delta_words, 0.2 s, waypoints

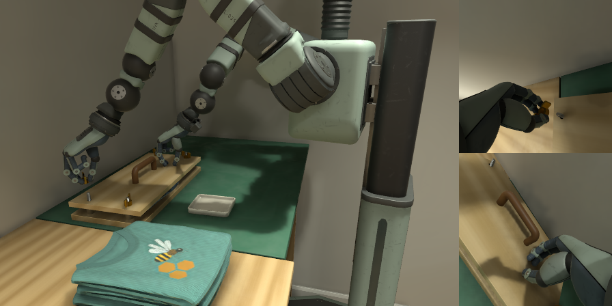R -174 319 898, -1 100 0, -99 -1 11, 14, tips 12 26 105, 20 52 105, 5 52 105, -8 34 55. L -319 273 670, -1 100 0, 89 1 45, 7, tips 13 -28 105, 21 -50 105, 5 -46 104, -8 -36 47. Base. Camera 378, 0 31 95, 100 1 0

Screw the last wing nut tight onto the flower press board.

R down 9 away 1 tipaway 0 close 1t501501500i500500500m500500501r500500500 L left 1 down 1 tipaway 0 close 7t504485495i497512495m500502499r500500500 B500500500
